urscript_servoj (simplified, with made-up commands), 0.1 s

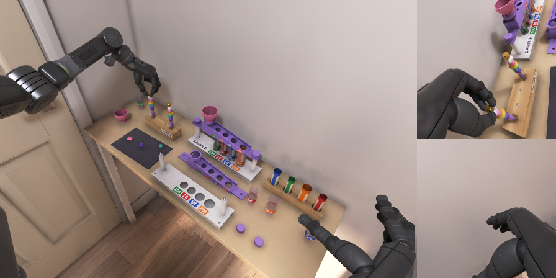R joints 0 32 4 131 -147 40 -105, 470 -214 336, 58 76 -29, 81 -53 24, 96, tips 15 -12 123, 21 106 124, 4 106 125, -13 107 122, -28 104 102. L joints 45 50 -12 49 75 -78 -60, 522 536 160, 0 0 -100, -82 57 0, 7, tips 15 -36 124, 25 -56 125, 5 -59 125, -10 -42 56, -22 -42 51. Torso joints 388. Base. Camera 189 -222 659, 47 56 -68, 77 -64 2
right: servoj([0.0012, 0.5558, 0.0611, 2.2810, -2.5735, 0.7067, -1.8361])
right: rq_move(0)
right: set_thumb([0.015, -0.012, 0.123])
right: set_index([0.021, 0.106, 0.124])
right: set_middle([0.004, 0.106, 0.125])
right: set_ring([-0.013, 0.107, 0.122])
right: set_little([-0.028, 0.104, 0.102])
left: servoj([0.7833, 0.8745, -0.2151, 0.8507, 1.3111, -1.3691, -1.0496])
left: rq_move(238)
left: set_thumb([0.015, -0.036, 0.124])
left: set_index([0.025, -0.056, 0.125])
left: set_middle([0.005, -0.059, 0.125])
left: set_ring([-0.010, -0.042, 0.056])
left: set_little([-0.022, -0.042, 0.051])
set_torso([0.388])
set_base([0.000, 0.000, 0.0000])

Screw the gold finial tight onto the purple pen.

right: servoj([-0.0006, 0.5555, 0.0609, 2.2800, -2.5738, 0.7043, -1.8369])
left: servoj([0.5673, 0.9200, -0.1475, 1.1601, 1.1386, -1.1799, -0.4670])
left: rq_move(219)
left: set_thumb([0.015, -0.032, 0.124])
left: set_index([0.025, -0.060, 0.126])
left: set_middle([0.005, -0.063, 0.125])
left: set_ring([-0.010, -0.043, 0.056])
left: set_little([-0.021, -0.041, 0.051])
set_base([0.000, 0.000, 0.0001])
